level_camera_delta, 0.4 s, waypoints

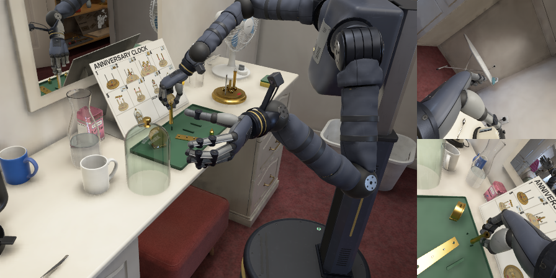R -106 642 1332, 0 100 0, -97 0 -25, 3, tips 15 36 124, 24 56 125, 5 54 125, -10 43 56, -22 41 51. L -13 373 671, -99 -12 -11, -10 -10 99, 96, tips 15 12 123, 21 -106 124, 4 -106 125, -13 -107 122, -28 -104 102. Camera 762, 3 51 86, 100 -5 0

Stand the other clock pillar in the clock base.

R546463568499501501497t503517494i497489496m500494497r500500500l500500500 L500500500
